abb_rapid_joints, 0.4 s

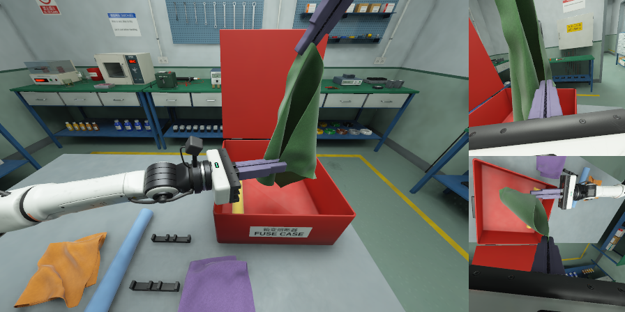R joints 136 25 -99 51 -45 101 -147, 512 -131 1308, 16 43 -89, -12 90 42, 2. L joints 74 41 -84 118 -122 6 20, 447 -107 1077, 27 -96 -7, -96 -27 0, 2. Torso joints 332. Base. Head 0 36. Camera 158 0 1317, 81 0 -59, 0 -100 0
T_ROB_R: MoveAbsJ [136.1,24.9,-99.5,50.9,-44.8,101.3,-147.0], vmax, fine, tool0;
T_ROB_R: g_MoveTo 2.0;
T_ROB_L: MoveAbsJ [73.9,40.6,-83.7,118.0,-122.1,6.3,19.6], vmax, fine, tool0;
T_ROB_L: g_MoveTo 2.0;
Set_torso [332.1];
Set_base [0.0,0.0,0.0];
Set_head [0.1,36.1];

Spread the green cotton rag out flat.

T_ROB_R: MoveAbsJ [136.7,26.3,-100.2,52.2,-44.2,101.3,-143.0], vmax, fine, tool0;
T_ROB_R: g_MoveTo 0.1;
T_ROB_L: MoveAbsJ [75.1,41.4,-81.3,118.7,-106.6,10.6,5.7], vmax, fine, tool0;
T_ROB_L: g_MoveTo 0.4;
Set_head [0.1,36.2];
